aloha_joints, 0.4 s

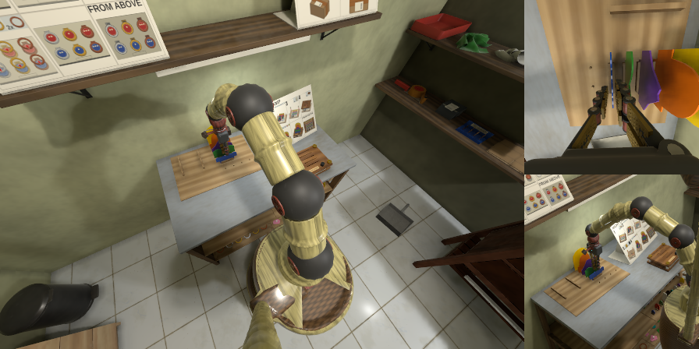R joints -2 30 27 73 0 49 95, 704 23 91, 1 0 -100, 100 -6 1, 14. Torso joints 196. Base. Camera 40 158 873, 46 -26 -85, -49 -87 0
[-0.034, 0.526, 0.469, 1.274, -0.002, 0.861, 1.665, 0.10, 0.196, 0.000, 0.000, 0.000]

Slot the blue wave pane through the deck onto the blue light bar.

[-0.035, 0.551, 0.484, 1.269, -0.002, 0.826, 1.667, 0.10, 0.196, 0.000, 0.000, 0.000]
